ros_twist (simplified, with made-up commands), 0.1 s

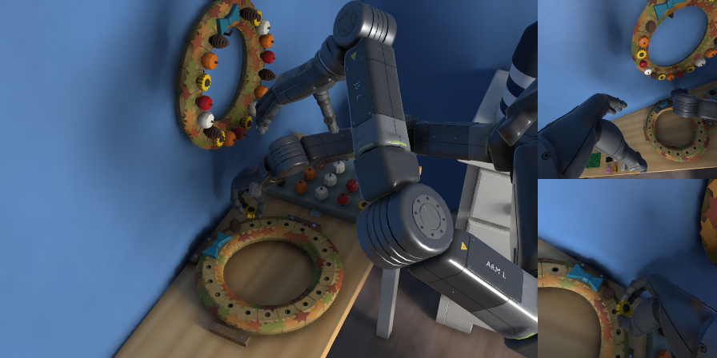R 657 -171 95, -1 0 -100, 94 -34 -1, 25, tips 15 26 124, 24 64 125, 6 67 125, -10 43 56, -22 42 51. L 501 -12 481, 0 0 -100, -100 0 0, 96, tips 15 12 123, 21 -106 124, 4 -106 125, -13 -107 122, -28 -104 102. Base. Camera 315 853 1139, 21 -72 -66, -97 -23 -5

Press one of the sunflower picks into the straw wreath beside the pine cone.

right_twist: {linear: {x: 0.000, y: 0.000, z: 0.000}, angular: {x: 0.00, y: 0.00, z: 0.00}}
right_gripper: {position: 0.010}
right_thumb: {thumb_x: -0.005, thumb_y: -0.039, thumb_z: 0.015}
right_index: {index_x: 0.002, index_y: 0.023, index_z: 0.009}
right_middle: {middle_x: 0.002, middle_y: 0.019, middle_z: 0.009}
right_ring: {ring_x: 0.000, ring_y: 0.000, ring_z: 0.000}
right_little: {little_x: 0.000, little_y: 0.000, little_z: 0.000}
left_twist: {linear: {x: 0.000, y: 0.000, z: 0.000}, angular: {x: 0.00, y: 0.00, z: 0.00}}
left_gripper: {position: 0.096}
left_thumb: {thumb_x: 0.000, thumb_y: 0.000, thumb_z: 0.000}
left_index: {index_x: 0.000, index_y: 0.000, index_z: 0.000}
left_middle: {middle_x: 0.000, middle_y: 0.000, middle_z: 0.000}
left_ring: {ring_x: 0.000, ring_y: 0.000, ring_z: 0.000}
left_little: {little_x: 0.000, little_y: 0.000, little_z: 0.000}
cmd_vel: {linear: {x: 0.000, y: 0.000}, angular: {z: 0.00}}
